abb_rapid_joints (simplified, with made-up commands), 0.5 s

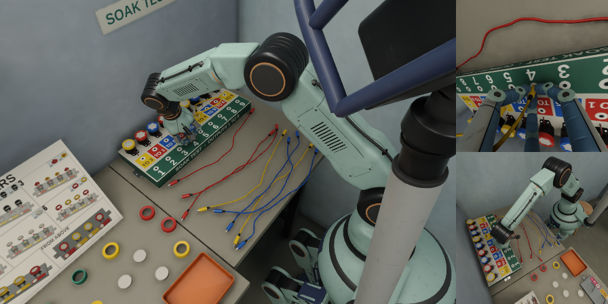R joints -13 34 78 -24 62 -20, 557 50 57, 2 -32 -95, 70 68 -21, 5, tips 0 -11 145, 12 6 146, -7 4 144. Torso joints 168. Base. Camera -1 489 781, 43 -49 -76, -77 -64 -3
MoveAbsJ [-13.0,34.4,77.8,-23.8,62.1,-20.4], v10, fine, tool0;
g_MoveTo 5.3;
Set_thumb [0.0,-10.6,145.2];
Set_index [11.5,6.3,146.2];
Set_middle [-7.1,4.2,144.2];
Set_torso [168.4];
Set_base [0.0,0.0,0.0];

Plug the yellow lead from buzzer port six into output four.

MoveAbsJ [-13.0,34.3,77.9,-23.8,62.1,-20.4], v10, fine, tool0;
g_MoveTo 20.5;
Set_thumb [0.0,-21.1,142.7];
Set_index [18.8,10.6,144.9];
Set_middle [-14.4,8.1,142.7];
Set_base [0.1,0.0,0.0];
